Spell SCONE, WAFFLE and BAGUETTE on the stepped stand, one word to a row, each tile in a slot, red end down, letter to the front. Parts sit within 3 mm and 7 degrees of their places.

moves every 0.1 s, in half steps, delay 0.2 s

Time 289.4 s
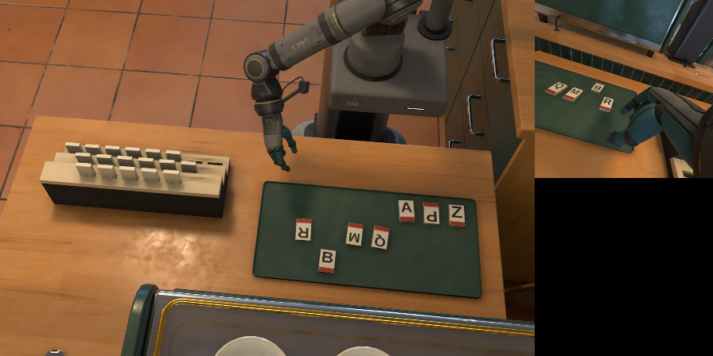C560 R520805438543589487473499404024t512514605i513565605m506536562e567721479

R609504461499428534500e553486529
R607506465495428534500e545488529
R607508467491426532500e541490527
R605510467487426530500
R601512469485426528500
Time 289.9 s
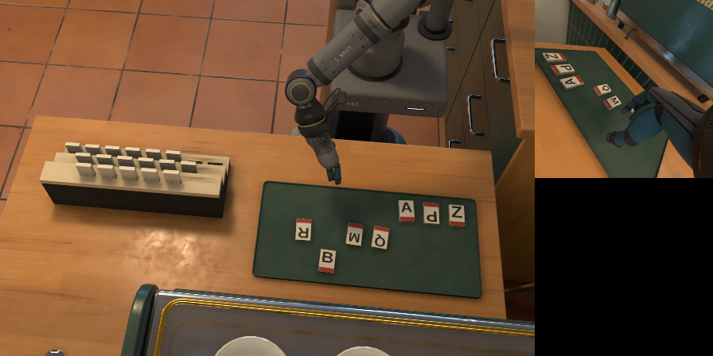C560 R544806431519598505528500404024t512514605i513565605m506536562e580718485

R597516472481426526500
R595518476479426525500
R589522478476426521500
R586524480474426517500
R580530480472424513500
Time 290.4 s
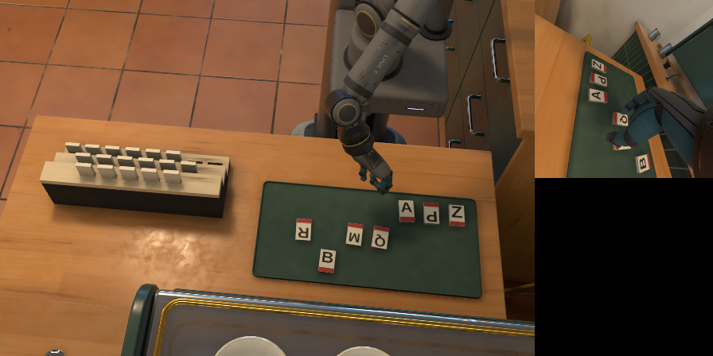C560 R565809424496600496575500434024t512514605i513565605m506536562e586717489

R574536482472426511500
R562542486476434507500e521528463
R548544491480446504500e521532461
R532540495488462502500
R518534496494480500500
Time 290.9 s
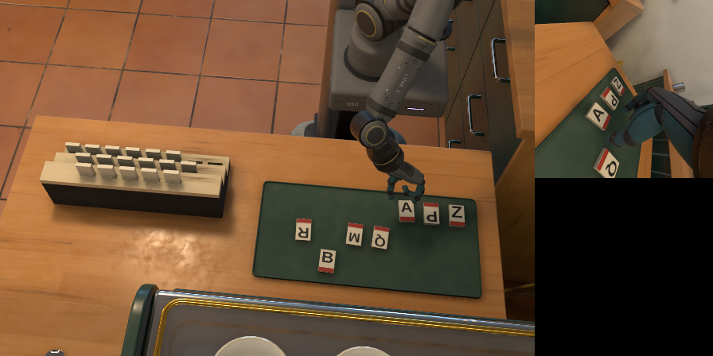C560 R582817420495596474599500483024t512514605i513565605m506536562e590720485

R506522498498492500500
hold
hold
hold
hold
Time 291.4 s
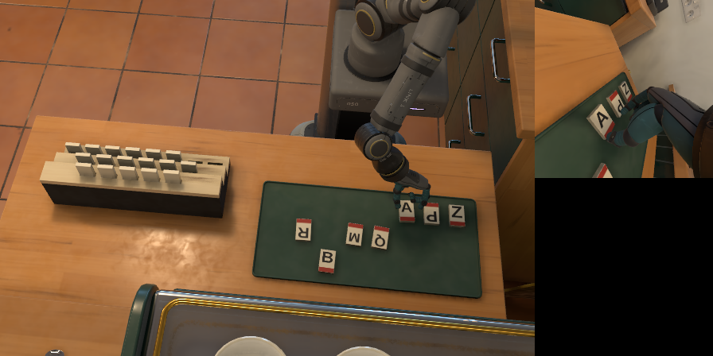C560 R585822419498595469600500496024t512514605i513565605m506536562e592725480

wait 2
R500506506t500498500i500502500
R500512512
R500520516
R498526518
R498528514
R498526510
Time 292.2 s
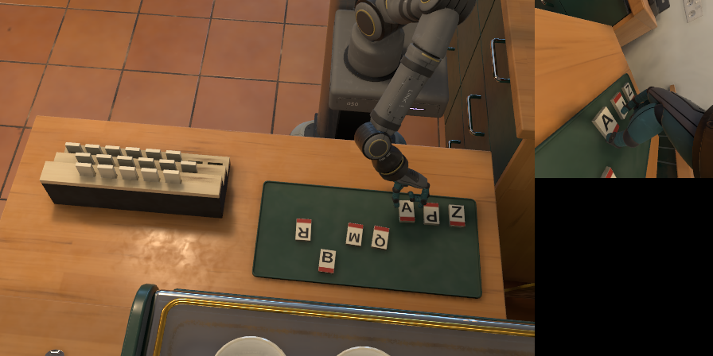C560 R585825421498595469600500496026t512512605i513566605m506536562e592725480

R500522506
R498516502
R498508500
hold
hold
